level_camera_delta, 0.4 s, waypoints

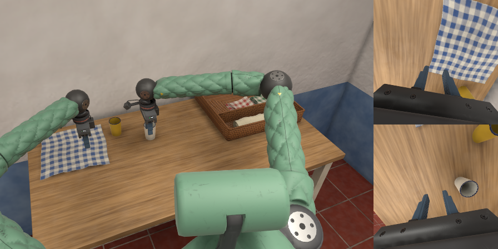R -137 879 1049, 0 100 0, -35 0 94, 34. L -388 880 954, 0 100 0, -35 0 94, 34. Base. Camera 1019, 2 63 78, 100 -4 0

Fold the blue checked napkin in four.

R500500500 L500500500 B507596501
